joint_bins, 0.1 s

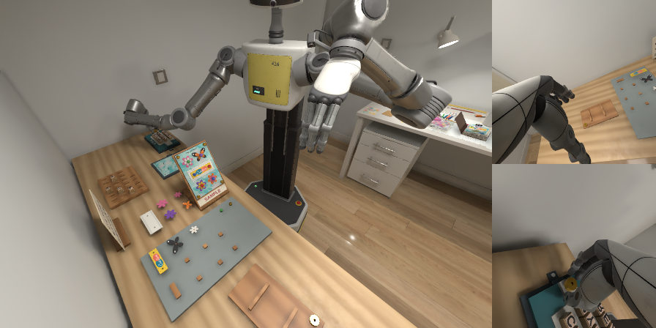R joints 45 21 91 66 -79 -89 85, 314 -745 50, 1 1 -100, -95 -32 -1, 32, tips 15 27 134, 25 75 136, 7 75 136, -11 43 71. L joints 55 71 -15 122 73 -103 50, 594 356 473, 0 0 -100, -100 0 0, 104, tips 9 10 133, 25 -112 135, 7 -113 135, -11 -113 131. Torso joints 796. Base. Camera 1017 443 712, -65 -43 -63, -52 85 -4

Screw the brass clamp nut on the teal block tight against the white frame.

124 119 125 148 147 145 82 78 128 128 128 128 128 128 128 128 128 128 128 128 128 128 128 128 128 128 128 255 128 128 128 128 128 128 128 128 128 128 128 128 128 128 128 128
